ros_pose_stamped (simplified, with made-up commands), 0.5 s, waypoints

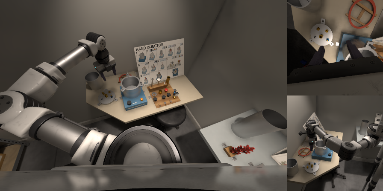R 710 213 184, 6 3 -100, 66 -75 2, 66. Base. Head -1 55. Camera 242 -1 623, 57 -1 -82, -2 -100 0
pose: {position: {x: 0.7103, y: 0.2128, z: 0.1844}, orientation: {x: -0.935, y: -0.352, z: -0.035, w: 0.005}}
gripper: {position: 0.0659}
base: {forward: 0.0000, left: 0.0000, turn_left: 0.000}
head: {pan: -0.017, tilt: 0.959}

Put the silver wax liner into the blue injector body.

pose: {position: {x: 0.7978, y: 0.3843, z: 0.1325}, orientation: {x: -0.898, y: -0.439, z: 0.002, w: -0.003}}
gripper: {position: 0.0669}
base: {forward: 0.0000, left: 0.0002, turn_left: 0.000}
head: {pan: -0.018, tilt: 0.959}
